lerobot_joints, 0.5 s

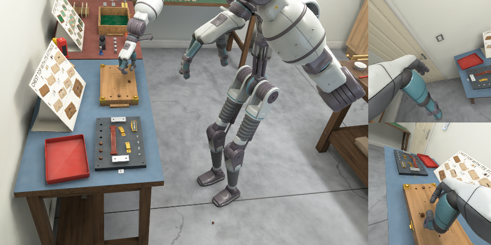R joints 84 80 -105 113 72 -23 13, 548 -375 907, -1 12 -99, 89 46 5, 12, tips 24 35 133, 26 82 135, 8 54 93. L joints 90 65 -42 103 73 -98 29, 646 427 1415, 0 0 -100, -100 0 0, 119, tips 21 14 152, 30 -130 154, 6 -130 154. Torso joints 556. Base. Camera 1181 1109 1906, -45 -63 -64, -86 51 10
{"right_j1.pos": 83.6, "right_j2.pos": 80.3, "right_j3.pos": -104.6, "right_j4.pos": 112.7, "right_j5.pos": 72.0, "right_j6.pos": -22.7, "right_j7.pos": 13.0, "right_grip.pos": 10, "right_thumb_x.pos": 23.9, "right_thumb_y.pos": 35.1, "right_thumb_z.pos": 133.3, "right_index_x.pos": 25.9, "right_index_y.pos": 81.6, "right_index_z.pos": 135.1, "right_middle_x.pos": 8.4, "right_middle_y.pos": 54.1, "right_middle_z.pos": 92.9, "left_j1.pos": 89.9, "left_j2.pos": 64.6, "left_j3.pos": -41.6, "left_j4.pos": 103.3, "left_j5.pos": 73.2, "left_j6.pos": -98.2, "left_j7.pos": 29.3, "left_grip.pos": 100, "left_thumb_x.pos": 21.4, "left_thumb_y.pos": 13.5, "left_thumb_z.pos": 151.9, "left_index_x.pos": 29.9, "left_index_y.pos": -129.6, "left_index_z.pos": 153.6, "left_middle_x.pos": 5.8, "left_middle_y.pos": -130.1, "left_middle_z.pos": 154.5, "t1.pos": 555.6, "forward.pos": 0.0, "left.pos": 0.0, "turn_left.pos": 0.0}

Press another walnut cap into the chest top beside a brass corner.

{"right_j1.pos": 73.1, "right_j2.pos": 79.2, "right_j3.pos": -95.0, "right_j4.pos": 102.6, "right_j5.pos": 125.9, "right_j6.pos": -25.1, "right_j7.pos": -26.5, "right_grip.pos": 10, "right_thumb_x.pos": 24.0, "right_thumb_y.pos": 34.6, "right_thumb_z.pos": 133.3, "right_index_x.pos": 25.9, "right_index_y.pos": 81.6, "right_index_z.pos": 135.1, "right_middle_x.pos": 8.4, "right_middle_y.pos": 54.1, "right_middle_z.pos": 93.0, "left_j1.pos": 89.9, "left_j2.pos": 64.6, "left_j3.pos": -41.6, "left_j4.pos": 103.2, "left_j5.pos": 73.2, "left_j6.pos": -98.2, "left_j7.pos": 29.3, "left_grip.pos": 100, "left_thumb_x.pos": 21.4, "left_thumb_y.pos": 13.5, "left_thumb_z.pos": 151.9, "left_index_x.pos": 29.9, "left_index_y.pos": -129.6, "left_index_z.pos": 153.6, "left_middle_x.pos": 5.8, "left_middle_y.pos": -130.1, "left_middle_z.pos": 154.5, "t1.pos": 555.6, "forward.pos": 0.0, "left.pos": 0.1, "turn_left.pos": 0.0}
